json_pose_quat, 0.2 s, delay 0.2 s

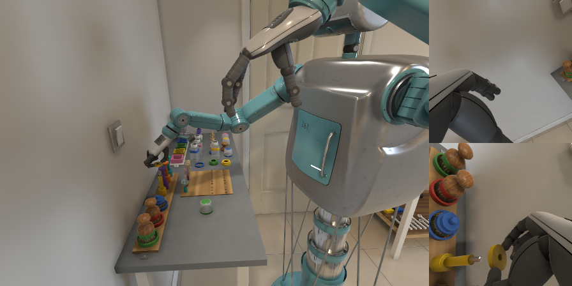R 628 -288 157, 19 -28 -94, 84 55 1, 19, tips 17 23 106, 17 69 108, 6 44 68. L 396 231 492, 0 0 -100, -100 0 0, 96, tips 15 12 123, 21 -106 124, 4 -106 125. Base. Camera 550 569 570, -18 -91 -37, -98 22 -5
{"right": {"position": [0.628, -0.288, 0.157], "rotation": [0.153, 0.469, 0.866, -0.080], "gripper": 0.019, "thumb": [0.017, 0.023, 0.106], "index": [0.017, 0.069, 0.108], "middle": [0.006, 0.044, 0.068]}, "left": {"position": [0.396, 0.231, 0.492], "rotation": [0.000, -0.707, 0.707, 0.000], "gripper": 0.096, "thumb": [0.015, 0.012, 0.123], "index": [0.021, -0.106, 0.124], "middle": [0.004, -0.106, 0.125]}, "base": [0.000, 0.000, 0.000]}

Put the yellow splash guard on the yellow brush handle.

{"right": {"position": [0.626, -0.287, 0.135], "rotation": [0.154, 0.468, 0.866, -0.080], "gripper": 0.017, "thumb": [0.016, 0.023, 0.106], "index": [0.018, 0.066, 0.107], "middle": [0.007, 0.044, 0.067]}, "left": {"position": [0.396, 0.231, 0.491]}}
